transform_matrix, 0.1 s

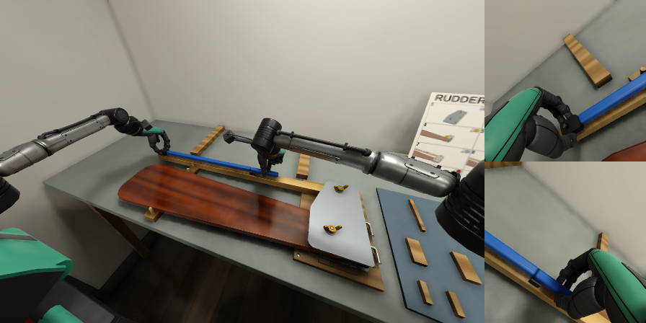R 561 120 64, 0 0 -100, 100 3 0, 11, tips 16 32 124, 24 58 125, 6 57 125, -10 42 56, -22 41 51. L 557 574 62, 0 -1 -100, -100 -2 0, 19, tips 16 -30 124, 24 -64 126, 7 -64 125, -10 -43 56, -22 -42 51. Base. Head 21 31. Camera 141 32 443, 72 30 -62, 35 -94 -5
right matrix: -0.033 0.999 -0.005 0.561 0.999 0.033 -0.001 0.120 -0.001 -0.005 -1.000 0.064; gripper: 0.011; thumb: 0.016 0.032 0.124; index: 0.024 0.058 0.125; middle: 0.006 0.057 0.125; ring: -0.010 0.042 0.056; little: -0.022 0.041 0.051
left matrix: 0.018 -1.000 0.003 0.557 -1.000 -0.018 -0.008 0.574 0.008 -0.003 -1.000 0.062; gripper: 0.019; thumb: 0.016 -0.030 0.124; index: 0.024 -0.064 0.126; middle: 0.007 -0.064 0.125; ring: -0.010 -0.043 0.056; little: -0.022 -0.042 0.051
base: 0.000 0.000 0.000
head: 0.360 0.548

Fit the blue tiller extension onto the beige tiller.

right matrix: -0.032 0.999 -0.004 0.561 0.999 0.032 -0.001 0.119 -0.001 -0.004 -1.000 0.062; gripper: 0.000; thumb: 0.017 0.053 0.117; index: 0.022 0.049 0.122; middle: 0.006 0.047 0.120; ring: -0.011 0.042 0.056; little: -0.021 0.041 0.051
left matrix: 0.016 -1.000 0.001 0.557 -1.000 -0.016 -0.007 0.574 0.007 -0.001 -1.000 0.060; gripper: 0.004; thumb: 0.016 -0.050 0.118; index: 0.022 -0.052 0.122; middle: 0.006 -0.053 0.121; ring: -0.011 -0.044 0.055; little: -0.021 -0.041 0.052
